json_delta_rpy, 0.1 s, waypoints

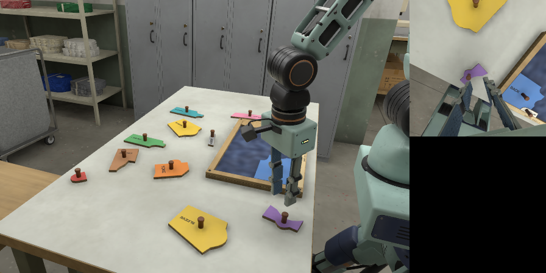R 264 115 925, -7 -10 -99, 74 -67 1, 32. Base. Camera 249 699 1335, 29 -84 -45, -94 -34 2

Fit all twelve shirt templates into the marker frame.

{"arm": {"position": {"x": -11.5, "y": 19.0, "z": -9.0}, "rotation": {"roll": 0.6, "pitch": 0.4, "yaw": 6.0}}, "base": {"forward": -0.4, "left": -0.2, "turn_left": 0.0}}
